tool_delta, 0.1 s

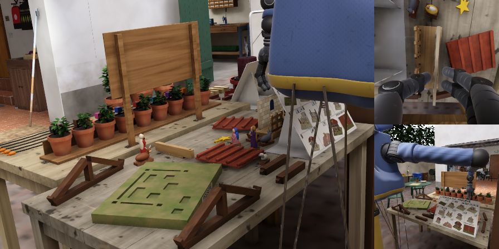R 333 360 1823, -3 100 3, -75 -4 66, 21, tips 0 -22 176, 15 21 178, -15 21 178. Base. Camera 554, -2 26 96, 100 9 0

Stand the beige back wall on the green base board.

R499499501499500500501t500499500i500500501m500500501 B500500500
